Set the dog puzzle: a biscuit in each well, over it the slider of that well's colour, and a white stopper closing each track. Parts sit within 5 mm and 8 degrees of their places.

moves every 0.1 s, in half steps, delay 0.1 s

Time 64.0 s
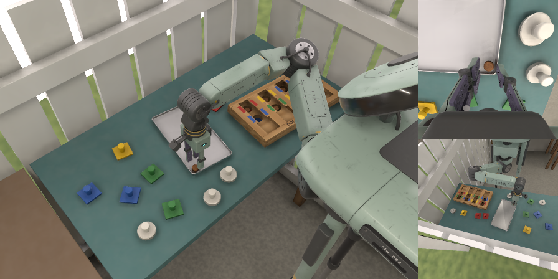C551 R489736423500600500559500419032e565676471

R495518506
R499508502
R498504506
R496504515
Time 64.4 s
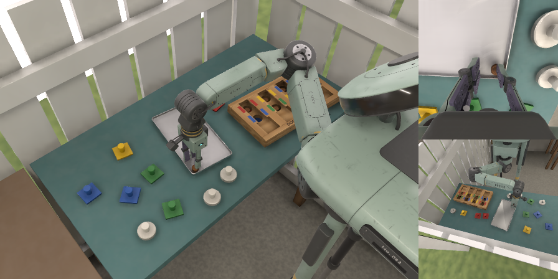C551 R487739425500600500559500420032e564677472

R493504520
R493504523
R493502520
R498498512
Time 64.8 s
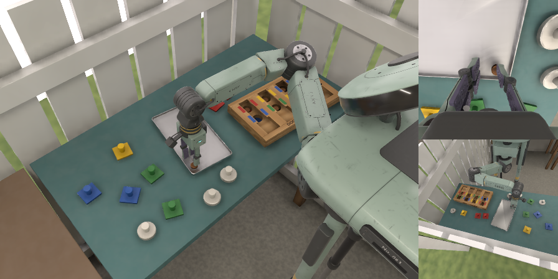C551 R486739429500600500559500420032e565678472

R503492500
R510486485
R517484477
R513490482
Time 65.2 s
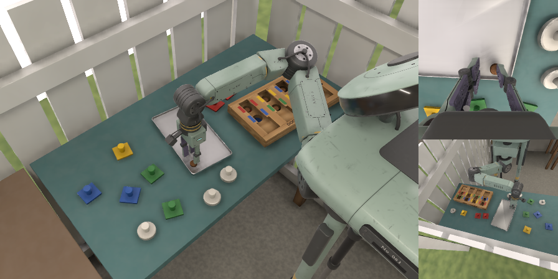C551 R487737428500600500559500420032e566676472

hold
hold
hold
R500510500
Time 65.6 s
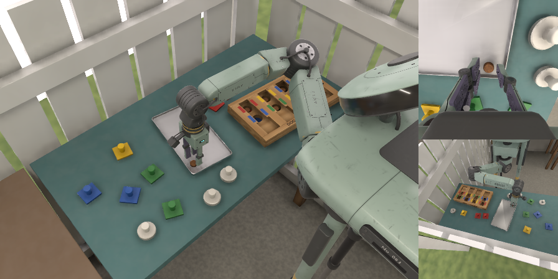C551 R488737426500600500559500420032e566676472

R500520500
R498522499
R500516500500500500490
R500510500
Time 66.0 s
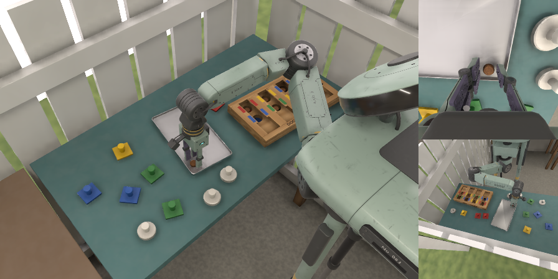C551 R488740426500600500559500419032e566678472

hold
R500502500
hold
hold
R502498501
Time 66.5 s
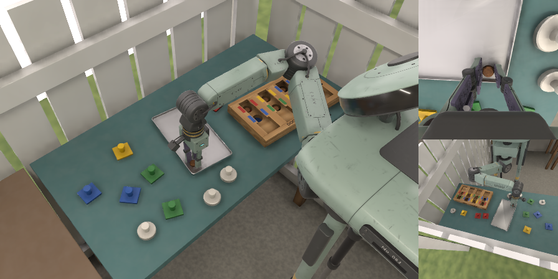C551 R488741426500600500559500419023e566678472

R508490506
R518480516
R538472532
R556470548
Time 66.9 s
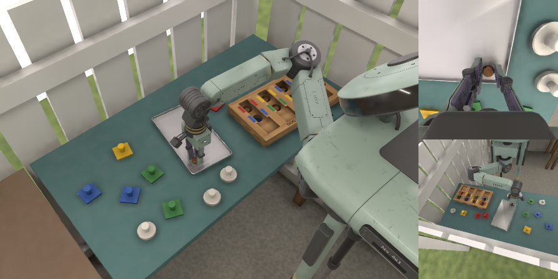C551 R492737429500600500559500420023e572677472

R570470559
R575474563
R579474567
R579476567
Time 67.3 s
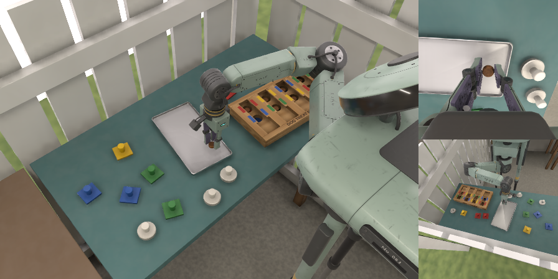C551 R505732441499600500559501420023e587678472

R578480566
R578484569
R578490569
R576496565e582498459
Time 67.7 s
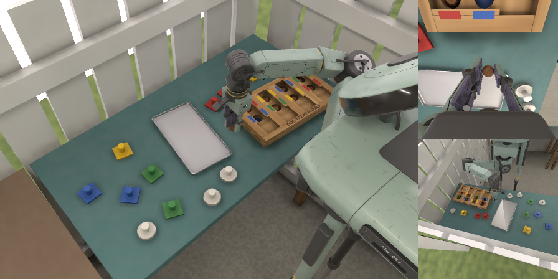C551 R522728455499600500559501420023e608682468

R576504565e577494455
R578510566e570512460
R566518556e554524470
R550522543e540506471
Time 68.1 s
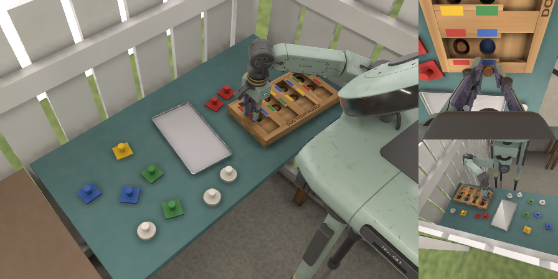C551 R539730469499600500559500420023e628686458

R527518523e521486478
R512514510501500498500e509482486
Re502488494
hold
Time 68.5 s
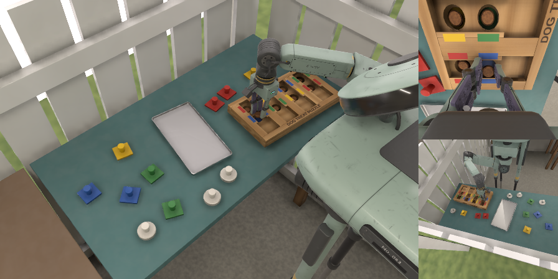C551 R543733473500600500559500420023e631684455

R499500502
hold
hold
hold
R500500500500500500509
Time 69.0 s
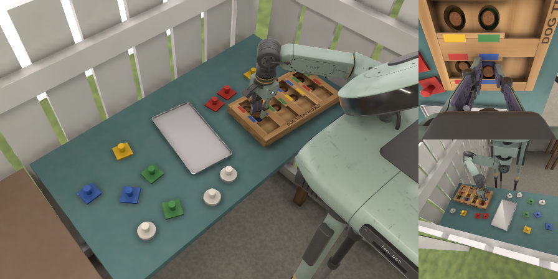C551 R543733473500600500559500420023e631683455

hold
hold
hold
hold
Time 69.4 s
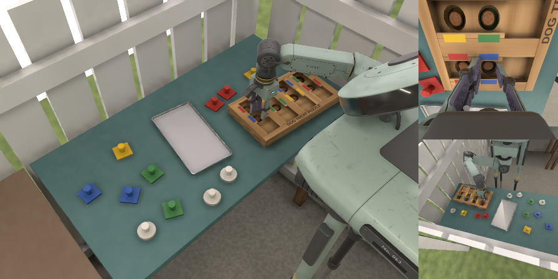C551 R543733473500600500559500420032e631684455

hold
R495496496500500500505
R485490490
R467484477500498500500
R443480462500496500500
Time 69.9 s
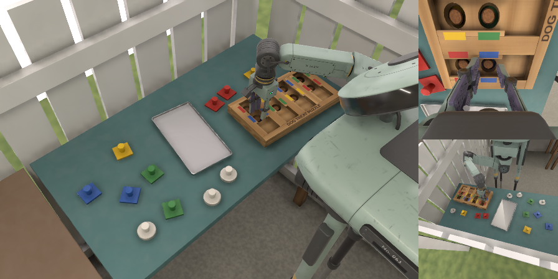C551 R542732472500600500560500420037e630683455

R424482451500494500500
R413484445500494500500
R409488441500496500500
R406492441499496502500
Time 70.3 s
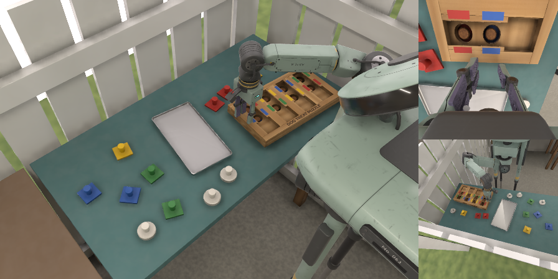C551 R525728461500600501563500422037e612675464

R406496441499494502500e398492534
R407498440499494502500e391510536
R407500440500494500500e390504528
R407502440
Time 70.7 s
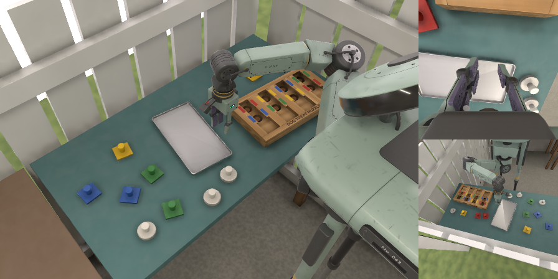C551 R505727448500600500566500424037e589674470

R404504440500496503500e386504511
R406504441500494503500e384524510
R409504441499494502500
R407504440499494502500
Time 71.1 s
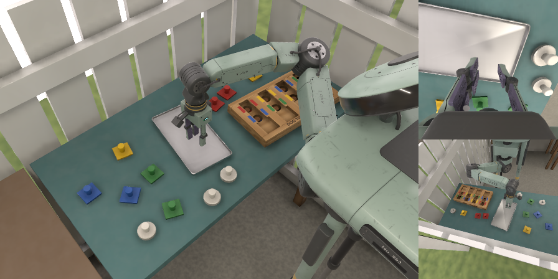C551 R488728438500600500568500427037e570675472

R407504440
R404504440500494503500
R413504445
R424504451502494501500
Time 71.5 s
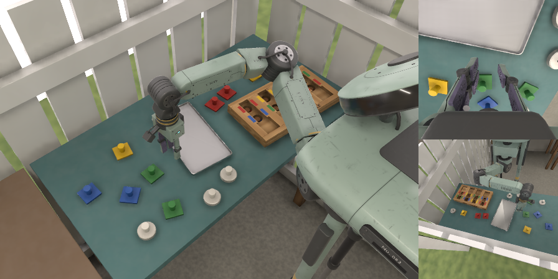C551 R465729423500600500571500430037e542675465

R440504462
R458504475
R481502489499500502500
R493500496
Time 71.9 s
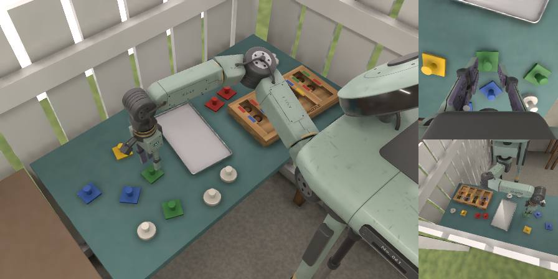C551 R454730416501600501572500431037e532675460

hold
hold
hold
R502518501
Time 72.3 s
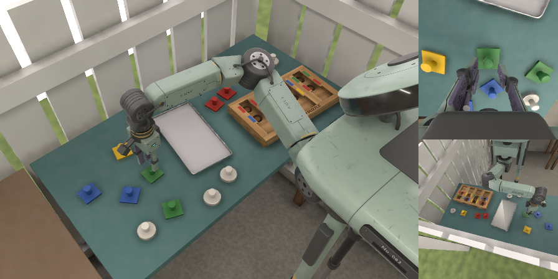C551 R454730416500600500573500431037e532675460

R502534501
R500538500
R500530500500500500480
R500516500
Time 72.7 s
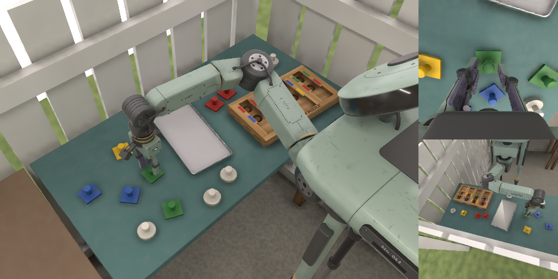C551 R454736416500600500573500431037e532678461

hold
R500502500
hold
hold
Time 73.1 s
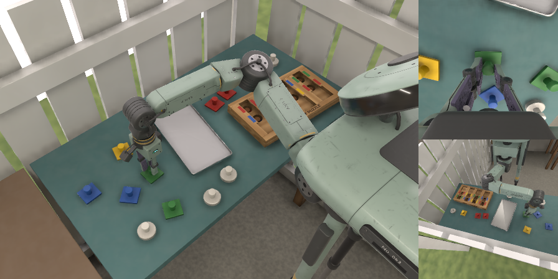C551 R454737416500600500573500431022e532679461

R502500501
R510490506500500500494
R522476514500502500500
R546466526
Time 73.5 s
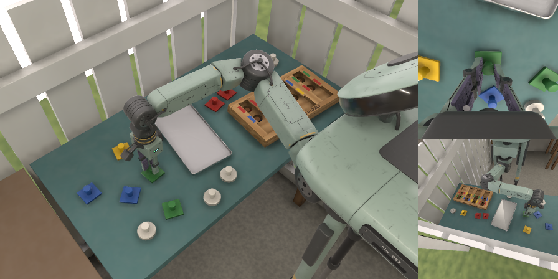C551 R455736417500600500572500431021e533678462

R567464538500502500500
R583466547500502500500
R594470553498504499500
R597474556500504497500
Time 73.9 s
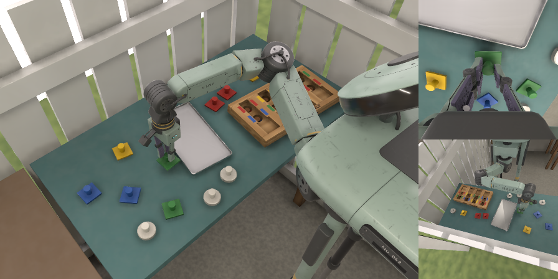C551 R472728426499600500571501429021e552674468

R597480556
R595484555500502497500
R595486555500504497500
R594488553
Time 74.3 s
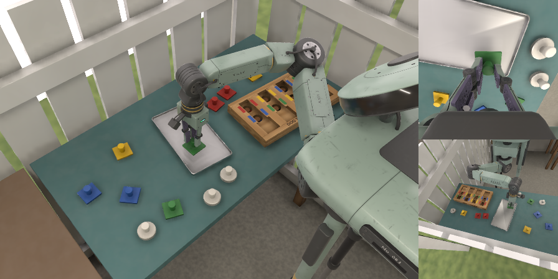C551 R492724437499600500569501428021e575675472

R597492556501504498500
R595494555
R595494555498504499500
R595494555
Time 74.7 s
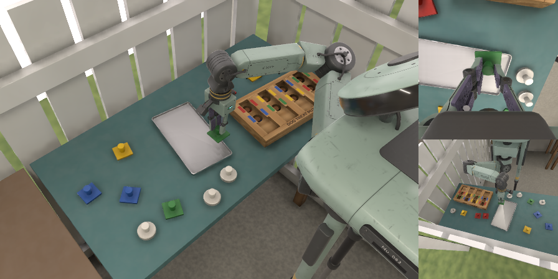C551 R510723447499600501568501427021e593678471

R597496556500502497500e608504463
R595496555501502498500e603498453
R594496553501504498500e598490444
R595498555e594494438
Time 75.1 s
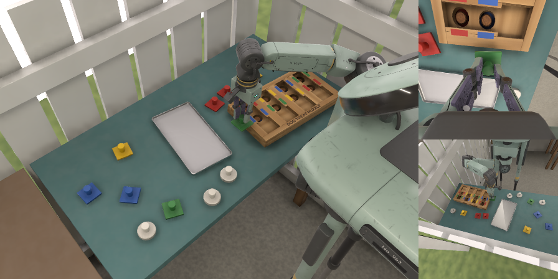C551 R530722459499600500567501425021e615681464

R594498553500504497500e580500442
R595500555e577492434
R595500555501502498500e568494435
R595500555500504500500e559502440
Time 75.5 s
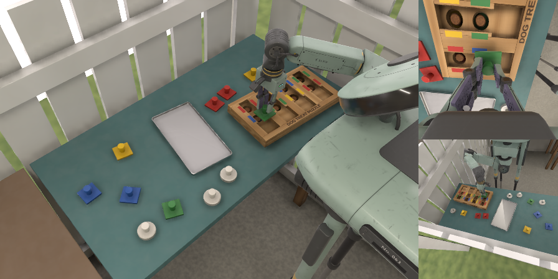C551 R552721471500600500565500424021e637680447

R594500553e552496439
R595502555501504498500e543494442
R594502553e536508454
R594504553501502498500e529502456
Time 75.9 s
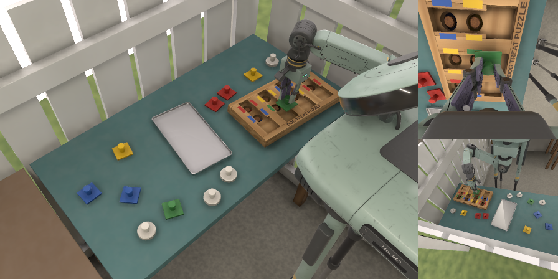C551 R572722483499600500563501422021e647681436

R593506555501502498500e522486456
R594508553501504498500e520494464
R594510553e517510477
R585512548500504500500
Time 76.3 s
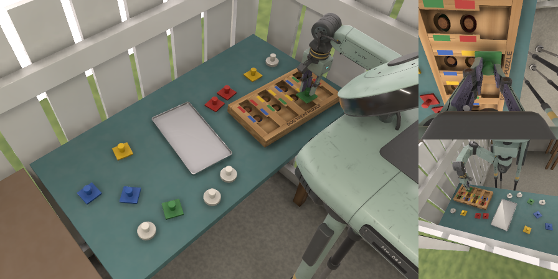C551 R590723493500600500561500421021e651680429

R569512540
R549512529501502498500
R531510519
R514506509
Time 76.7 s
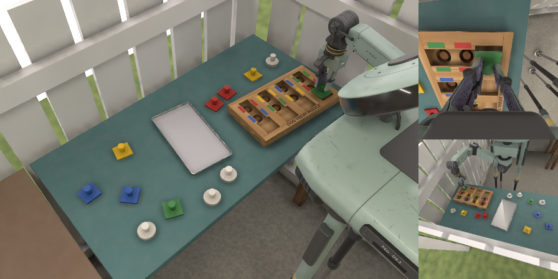C551 R603726500499600500560500420021e653683427

hold
hold
hold
R500502500
R498508499
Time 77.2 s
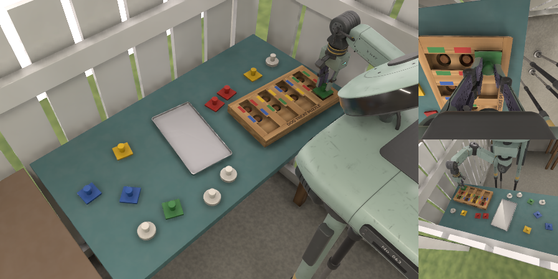C551 R604726501500600500560500420021e653684427

R498518499
R500522500
R500520500
R499512502
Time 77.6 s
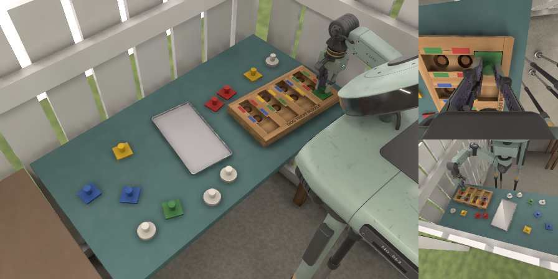C551 R604730501500600500560500420021e654686427

R492506512
R481502526
R464500548
R449498567
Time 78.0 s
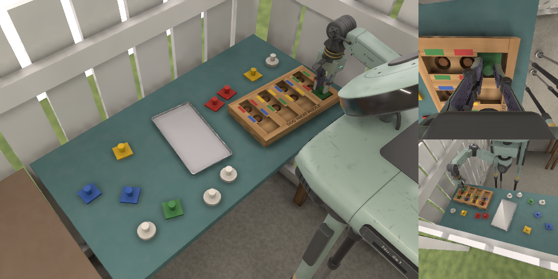C551 R602731503500600500560500420021e652686430

R441500579
R445500574
R457500558
R472498536
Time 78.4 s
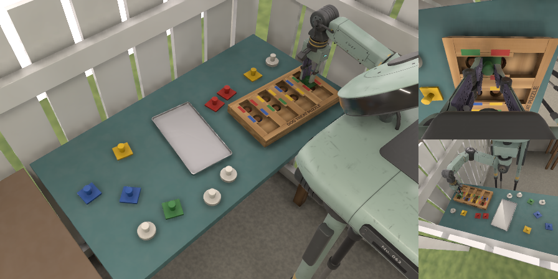C551 R591731518500600499560500420021e642685445

R487498518
R498500506
hold
hold
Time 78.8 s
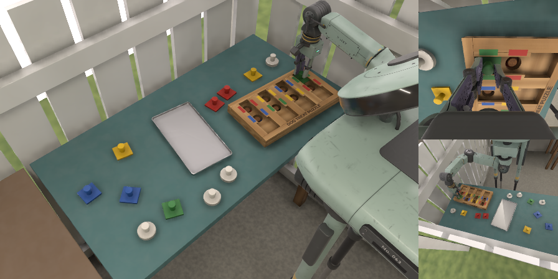C551 R587731523500600500560500420021e638685449

R500500500500500500510
R500500500500500500507
hold
hold
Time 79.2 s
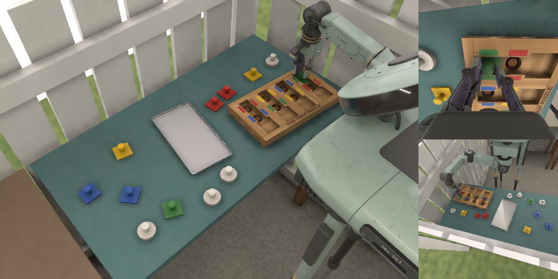C551 R587731523500600500560500420028e638685449

R498498499500500500508
R497486500
R491472498500498500500
R471468494500496500500
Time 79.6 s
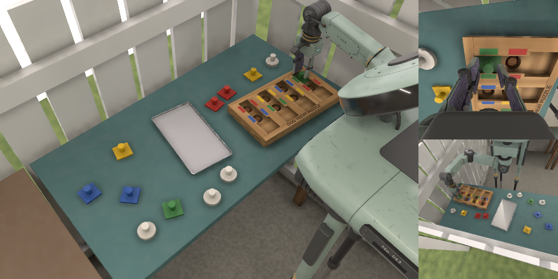C551 R587728523500600500560500420036e637684449

R447472489500494500500
R421480485500492500500
R405488482500492500500
R398496482500494500500
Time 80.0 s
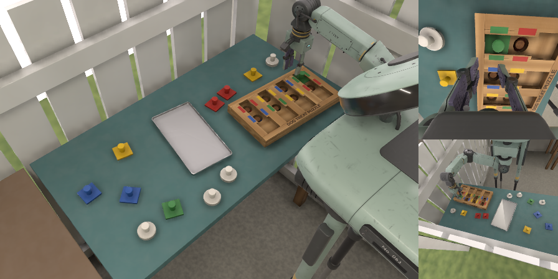C551 R574724520500600501564500423036e633681452

R396500480500494500500
R397506479499492502500
R397508479499492502500
R396512480500494500500
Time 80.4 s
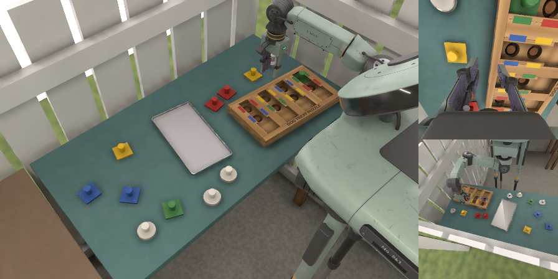C551 R550725516500600500568500427036e620680461

R396512480500494500500
R396514480502492501500
R401514481502492501500
R412514483500494500500
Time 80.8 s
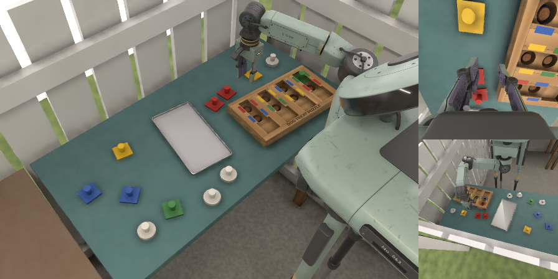C551 R531727512500600500571500430036e610680466

R421512485499494502500
R444510489
R468506494502498501500
R487502497
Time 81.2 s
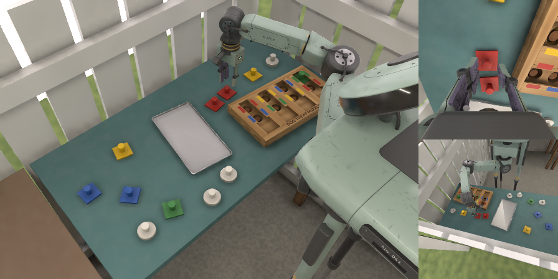C551 R516729509500600500574500432036e597681471

hold
hold
R500500500
R500504500
R500518500
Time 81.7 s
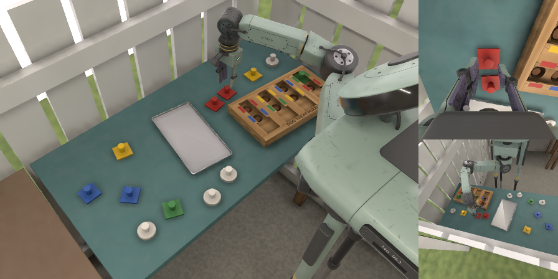C551 R516730509500600501574500433036e597681471

R500532500
R500536500
R500530500499498502481
R500518500
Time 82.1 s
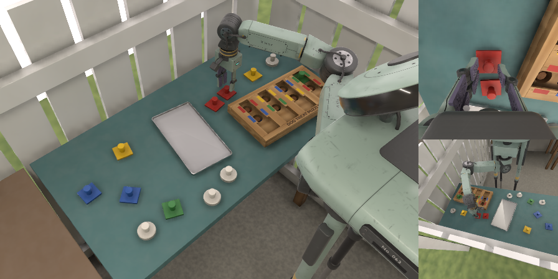C551 R515736509500600500574500433036e598684472

R500508500500500500500
hold
hold
hold
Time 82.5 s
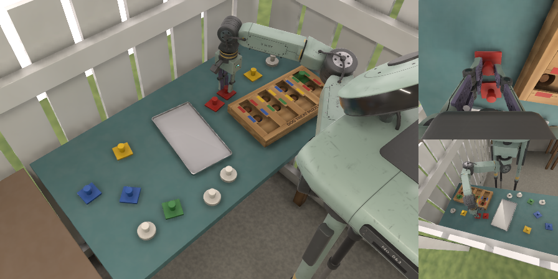C551 R515737509500600500574500433022e598684472

R502496501
R503480500500500500494
R508460499500502500500
R532444496500504500500
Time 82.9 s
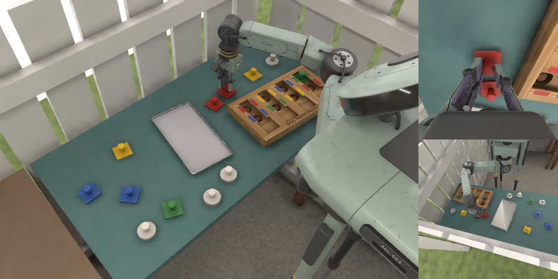C551 R516735509499600500574501433021e598684472

R559440495500506500500
R587444493500506500500
R601454492498506499500
R608468490498506499500
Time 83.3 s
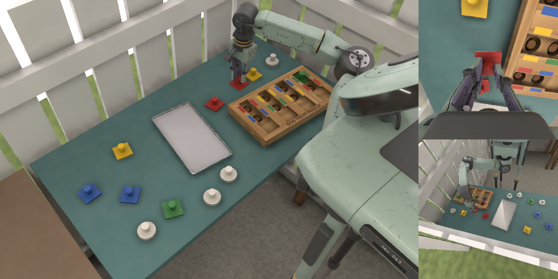C551 R532722507499600501571501430021e611677465

R611480489498506499500
R608490490498506499500
R608498490498506499500
R611506489498506499500
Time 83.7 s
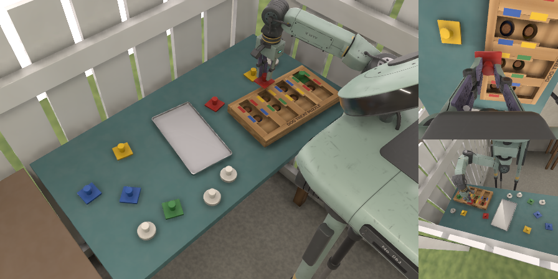C551 R555719505500600501568501426021e628678455

R608510490498506499500
R607512491498506499500
R607514491498506499500
R608516490500506500500
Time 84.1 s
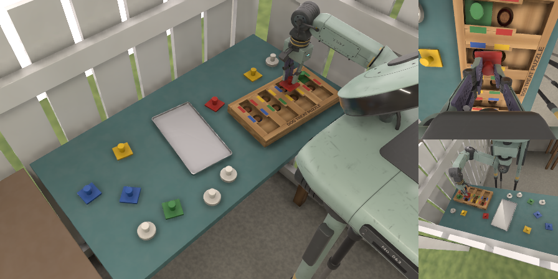C551 R578722503500600500565500424021e642681443

R606516490500508500500e551508433
R600516490498508499500e540490434
R583514492498506499500e528480442
R559512495
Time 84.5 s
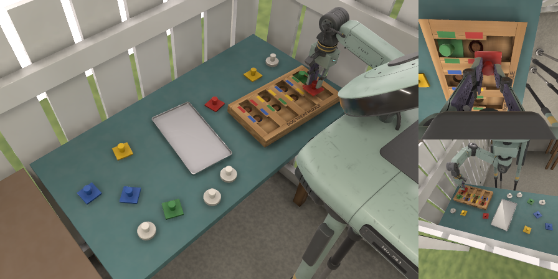C551 R599725501499600500561500420021e651681429

R537508497501502498500
R517504499
hold
hold
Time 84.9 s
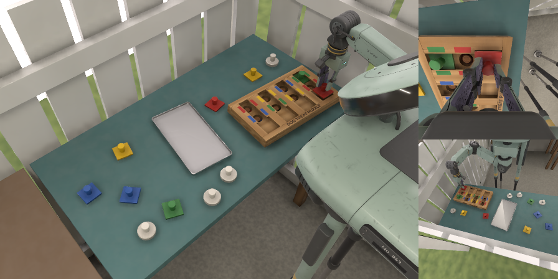C551 R604726501500600500560500420021e653681426

hold
R500504500
R500510500
R498518499
R498524499
